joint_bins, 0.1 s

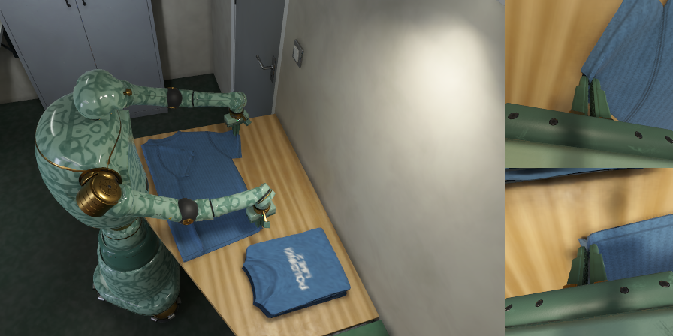R joints 50 -6 -2 50 37 -117 120, 581 -173 32, 0 1 -100, -97 -26 0, 5. L joints 55 30 -39 56 83 -110 -28, 567 349 49, 0 0 -100, -96 -27 0, 5. Torso joints 380. Base. Camera 332 -958 1381, 16 62 -77, 98 -19 5

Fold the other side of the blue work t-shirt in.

126 127 131 135 129 121 130 16 126 133 129 141 135 119 138 16 128 128 128 128
